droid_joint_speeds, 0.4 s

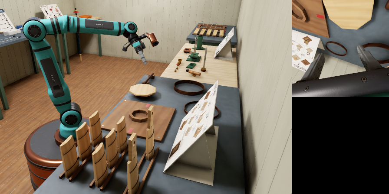R joints -43 -17 114 -37 68 26, 501 244 1022, 59 -21 -78, -30 84 -46, 75. Base. Camera 1103 -1052 1489, -37 81 -45, 91 42 2

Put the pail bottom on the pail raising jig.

[-0.57, 0.16, 0.47, -0.95, 0.59, 0.31, 0.32, 0.000, 0.000, 0.000]
